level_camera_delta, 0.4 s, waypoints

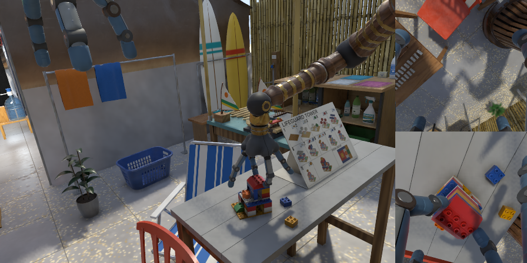R 185 516 887, 0 100 0, 22 0 -98, 62, tips 0 -41 178, 123 0 175, 0 41 177, -116 0 177. L -200 8 395, 0 100 0, 78 0 63, 195, tips 0 110 179, 110 0 179, 0 -110 179, -110 0 179. Base. Camera 642, -3 33 94, 100 10 0

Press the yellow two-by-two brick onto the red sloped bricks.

R510476485500500499496t500505501i522500482m500496501r470500480 L500501500499500500500 B499500500
